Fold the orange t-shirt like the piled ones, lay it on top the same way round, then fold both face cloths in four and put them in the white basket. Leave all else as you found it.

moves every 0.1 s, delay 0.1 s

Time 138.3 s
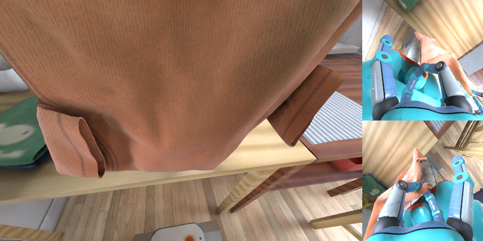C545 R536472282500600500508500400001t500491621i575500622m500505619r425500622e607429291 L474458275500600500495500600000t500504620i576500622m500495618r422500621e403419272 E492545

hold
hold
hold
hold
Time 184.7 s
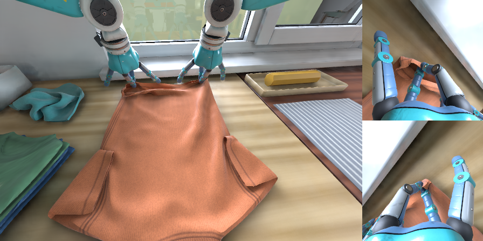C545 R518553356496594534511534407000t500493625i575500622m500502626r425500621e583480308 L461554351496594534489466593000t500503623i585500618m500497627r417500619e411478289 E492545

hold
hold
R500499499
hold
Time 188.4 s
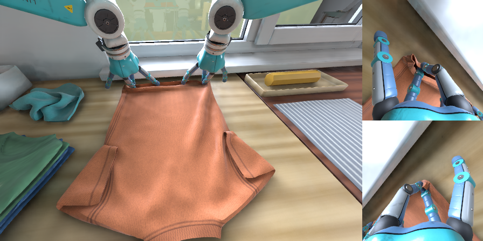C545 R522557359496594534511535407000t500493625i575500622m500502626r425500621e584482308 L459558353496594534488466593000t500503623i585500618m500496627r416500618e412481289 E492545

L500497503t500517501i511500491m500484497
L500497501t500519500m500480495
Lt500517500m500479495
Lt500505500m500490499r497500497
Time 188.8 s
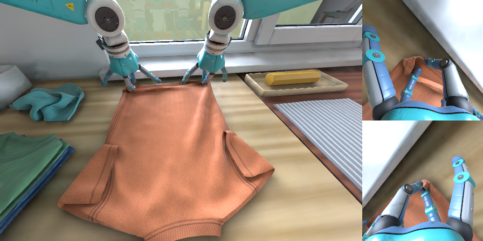C545 R522557359496594534511535407000t500493625i575500622m500502626r425500621e584482308 L459557354496594534489466593021t500519623i595500609m500484622r410500614e413481289 E492545

Lt500499501m500498502r497500497
Lm500502503r496500497
Lt500498500
Lm500502500r497500498
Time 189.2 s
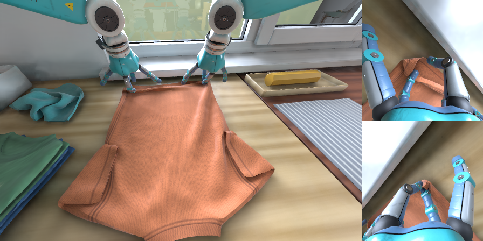C545 R522557359496594534511535407000t500493625i575500622m500502626r425500621e584482308 L459557354496594534488466593029t500520623i596500608m500479623r409500613e413480289 E492545

Lr497500497
Lr496500497
L500497499500501500500t500501500m500499500
L500492499500502501500
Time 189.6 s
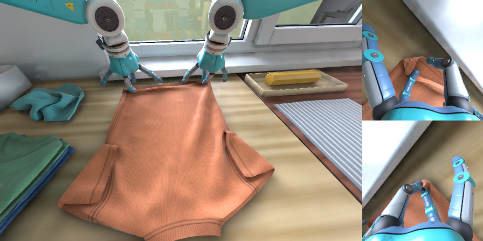C545 R522557359496594534511535407000t500493625i575500622m500502626r425500621e584482308 L459557354496594534489466593027t500520623i596500608m500480623r405500610e413480289 E492545

L500486499499503501500t500502500m500498500
R500498499 L501481498499504501500
L501478496498505501500t500503500m500497500e496483501
L501477494497507502500
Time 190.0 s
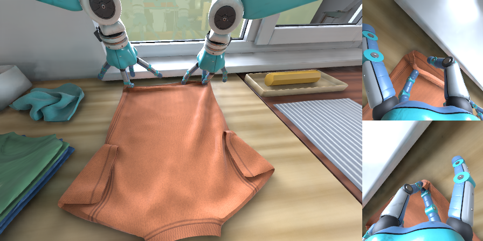C545 R522557359496594534511535407000t500493625i575500622m500502626r425500621e584482308 L459551354496594533494467594031t500522623i596500608m500478623r404500609e412477289 E492545

L502478492497509502500t500502500
L503482487498512501500
L504485483498514500500t500501500m500498500
L506486479497515499500t500501500
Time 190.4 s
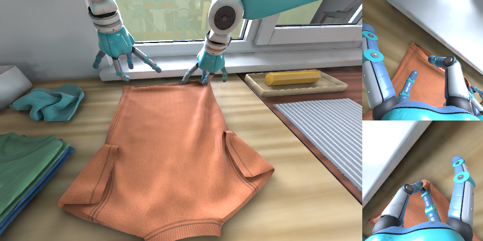C545 R522557359496594534511535407000t500493625i575500622m500502626r425500621e584482308 L460543349499595530509470595035t500524623i596500608m500476623r404500609e409471289 E492545

L508487476497515500500t500502500
L509488473498515500500
L511488470497515500500m500499500
L511490469497515500500
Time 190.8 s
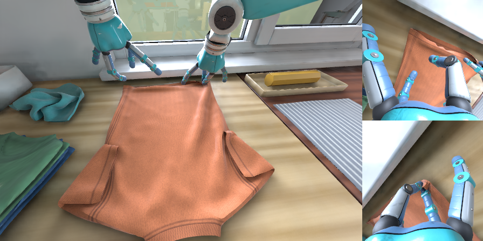C545 R522557359496594534511535407000t500493625i575500622m500502626r425500621e584482308 L464538338506596526531474591038t500526623i596500608m500475623r404500609e403467287 E492545

L512491469497515500500t500501500m500498500
L513493469497515499500
L513494471498514499500t500501500
L512496474498514500500t500501500
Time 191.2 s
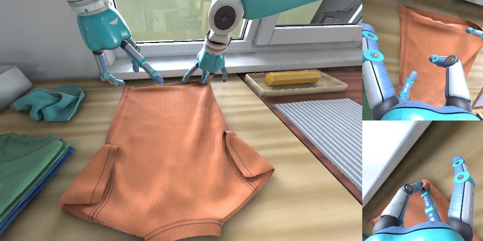C545 R522557359496594534511535407000t500493625i575500622m500502626r425500621e584482308 L469535325511597520551477583041t500527623i596500608m500473623r404500609e400464286 E492545

L513497476498514500500
L514498477499514498500
L515499479501513497500
L515499480502512497500
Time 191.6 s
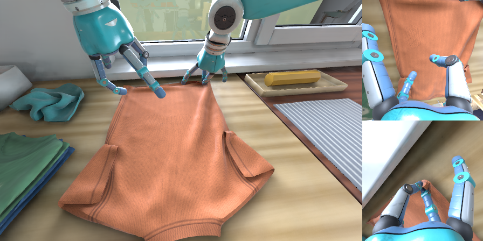C545 R522557359496594534511535407000t500493625i575500622m500502626r425500621e584482308 L475535315516597516567477571042t500528623i596500608m500473623r404500609e399464286 E492545

L517499480501512498500m500499500e504500502
L519499481501512498500e509499504
L521500481501513497500
L521501482501513497500
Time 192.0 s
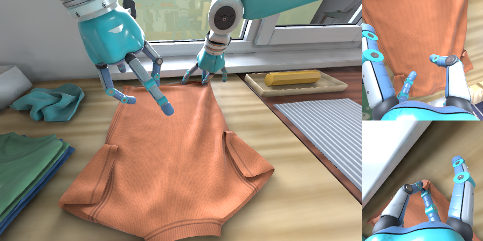C545 R522557359496594534511534407000t500493625i575500622m500502626r425500622e584482308 L483535307522596515578473557043t500528623i596500608m500472623r404500609e401464287 E492545

L522500483502512497500
L524501483502512497500
L525502484501512498500t500501500
L525503484501512498500
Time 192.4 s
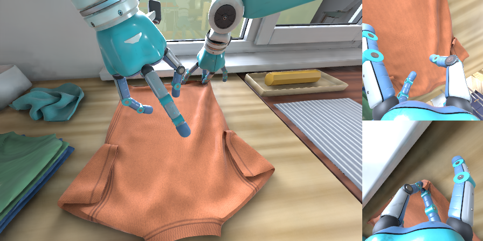C545 R522557359496594534511535407000t500493625i575500622m500502626r425500622e584482308 L493536299529595512586469541043t500528623i596500608m500472623r404500609e406466289 E492545

L526504485502512497500
L527505486502513497500
L527505487501512497500
L525505488501510498500
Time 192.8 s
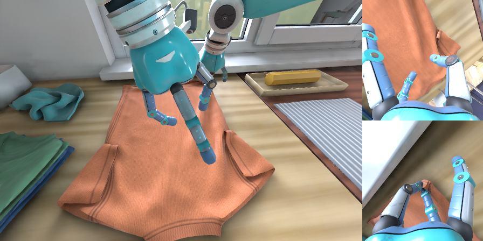C545 R522557359496594534511535407000t500493625i575500622m500502626r425500622e584482308 L504538293534594508591465523044t500528623i596500608m500472623r404500609e415469291 E492545

L521504491501509498500
L516503493501507498500
L511502495501504499500
L506501497
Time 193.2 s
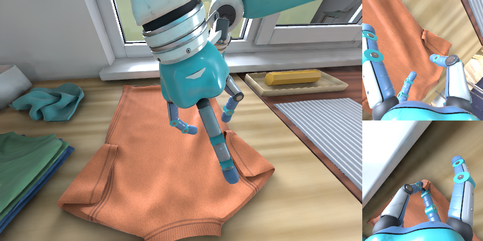C545 R522557359496594534511535407000t500493625i575500622m500502626r425500622e584482308 L513540290537593505592462512044t500528623i596500608m500472623r404500609e422473292 E492545

L502499499500501500500
hold
hold
R500498500t500534471i501500500m500454452r499500500
R500498501t500526481i508500496m500464470r493500497
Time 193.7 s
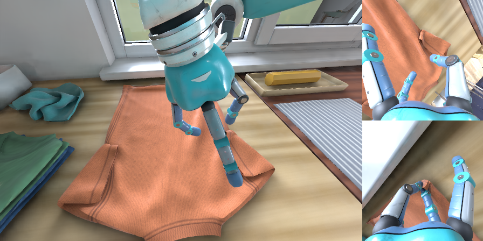C545 R522557359496594534511535407000t500493625i575500622m500502626r425500622e584482308 L513540289537593504592462511044t500528623i596500608m500472623r404500609e424473292 E492545

R499497502t500504494i514500492m500487488r487500493
R499497502t500485499i515500490m500513496r485500491
Rt500486498i514500491m500521496r487500491
Rt500486499i510500493m500522496r490500493
